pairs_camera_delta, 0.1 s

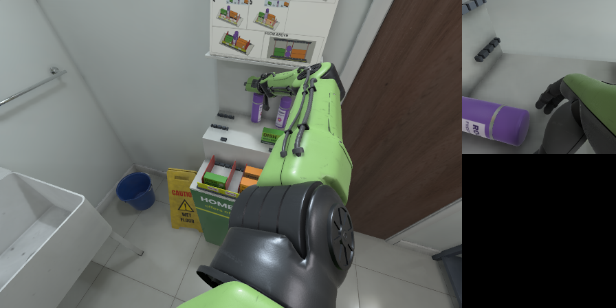R 132 -302 903, 41 -15 90, -87 -37 33, 74, tips 15 2 124, 24 91 126, 6 92 126, -10 41 66. Base. Head -62 48. Camera 1635, 0 -67 -74

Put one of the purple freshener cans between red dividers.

position x=+0 y=+3 z=+4 grip=+1 thumb thumb_x=+0 thumb_y=+0 thumb_z=+0 index index_x=+0 index_y=+0 index_z=+0 middle middle_x=+0 middle_y=+0 middle_z=+0 ring ring_x=+0 ring_y=+0 ring_z=+0 | base forward=+0 left=+0 turn_left=+0.0 | head pan=+0.1 tilt=+0.0
